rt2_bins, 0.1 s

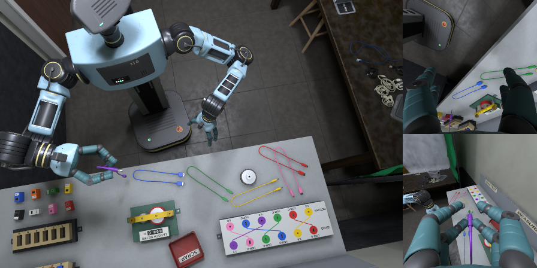R 505 -99 559, 45 79 -42, 87 -50 0, 23, tips 19 -19 131, 19 20 131, -19 11 131, -19 -10 131. L 394 209 170, 11 -24 -97, 91 42 0, 112, tips 19 66 131, 19 -66 131, -19 -66 131, -19 66 131. Base. Camera 653 108 1209, -23 9 -97, 33 94 0

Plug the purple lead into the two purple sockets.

0 128 128 128 128 128 128 203 128 128 128 128 128 128 128 128 128 128 128 128 128 128 128 128 128 128 0 128 128 128 128 128 128 128 128 128 128 128 128 128 128 128
